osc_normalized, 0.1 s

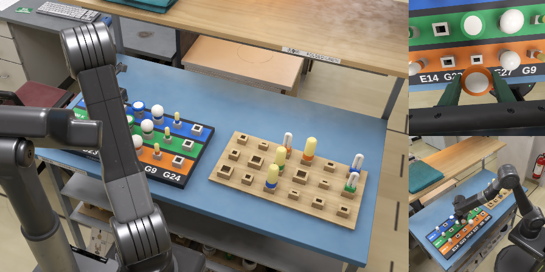R 469 321 1016, 0 0 -100, -1 -100 0, 49. Base. Camera -411 -335 1997, 66 25 -71, 36 -93 1

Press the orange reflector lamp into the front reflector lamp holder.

[0.000, 0.002, -0.057, 0.000, 0.000, 0.000, 0.30, 0.000, 0.000, 0.000]
